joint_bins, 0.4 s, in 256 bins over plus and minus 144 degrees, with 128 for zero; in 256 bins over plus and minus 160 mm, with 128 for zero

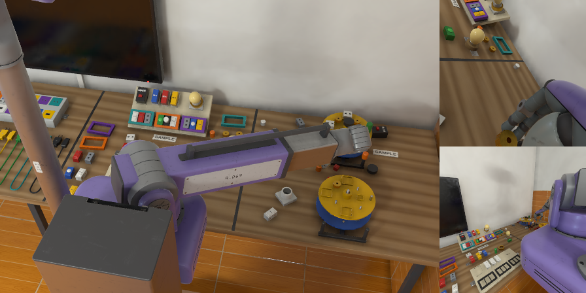R joints 56 80 127 38 -82 -97, 466 -424 157, 1 0 -100, 83 56 1, 17, tips 14 31 122, 23 63 123, 6 62 123, -8 29 64, -17 31 56. Torso joints 702. Base. Camera -623 -305 1312, 68 13 -72, 19 -98 0

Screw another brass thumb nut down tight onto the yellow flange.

132 129 200 119 109 100 5 128 128 128 128 128 128 128 128 128 128 128 128 128 128 128 128 128 128 128
